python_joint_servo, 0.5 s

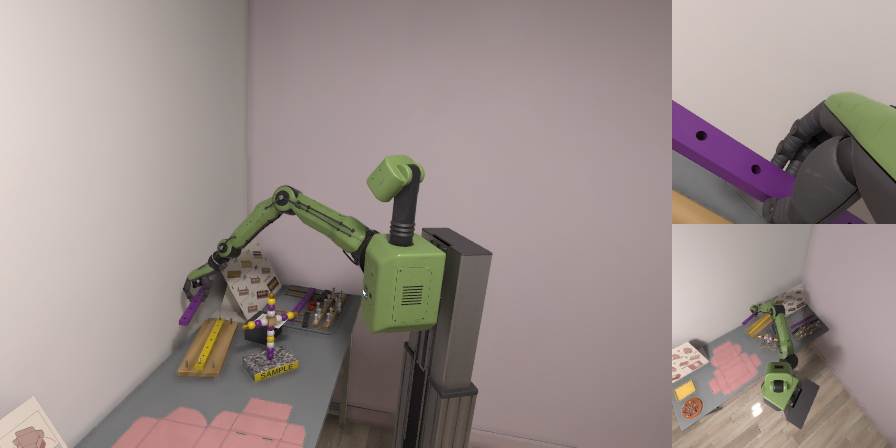R joints -59 137 76 3 147, 613 -475 212, 5 -1 -100, 98 -20 5, 24, tips 15 28 124, 24 66 125, 7 66 125, -10 43 56. Torso joints 730. Base. Camera 486 962 895, -25 -93 -26, -97 24 6
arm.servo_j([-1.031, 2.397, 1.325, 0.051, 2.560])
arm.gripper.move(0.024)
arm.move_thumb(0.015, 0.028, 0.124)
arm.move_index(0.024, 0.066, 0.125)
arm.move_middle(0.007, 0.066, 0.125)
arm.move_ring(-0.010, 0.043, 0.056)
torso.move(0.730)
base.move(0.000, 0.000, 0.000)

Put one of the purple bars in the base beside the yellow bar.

arm.servo_j([-1.015, 2.389, 1.329, 0.060, 2.551])
arm.gripper.move(0.009)
arm.move_thumb(0.016, 0.040, 0.121)
arm.move_index(0.023, 0.059, 0.124)
arm.move_middle(0.006, 0.061, 0.123)
arm.move_ring(-0.010, 0.044, 0.056)
torso.move(0.672)
